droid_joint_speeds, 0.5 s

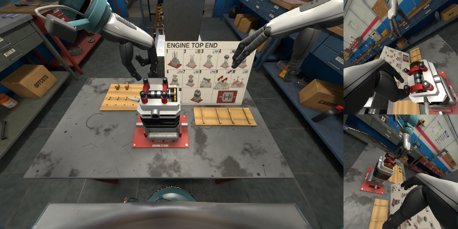R joints 124 67 -79 117 115 -76 -4, 431 -216 329, 0 0 -100, 50 87 0, 96, tips 16 -12 123, 21 105 124, 4 106 126. L joints 126 44 -91 114 106 -60 10, 461 78 294, 0 0 -100, -46 89 0, 10, tips 16 -29 124, 16 -65 126, 6 -43 74. Torso joints 213. Base. Head 0 55. Camera 181 0 495, 57 0 -82, 0 -100 0

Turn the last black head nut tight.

[0.00, 0.00, 0.00, 0.00, 0.00, 0.00, 0.00, 0.00, 0.000, 0.000, 0.000, 0.000, 0.000, 0.000, 0.000, 0.000, 0.000, 0.07, -0.21, 0.06, 0.16, 0.05, 0.07, 0.14, 0.89, 0.000, 0.000, 0.000, 0.000, 0.000, 0.000, 0.000, 0.000, 0.000, 0.000, 0.000, 0.000, 0.000, 0.00, 0.00]
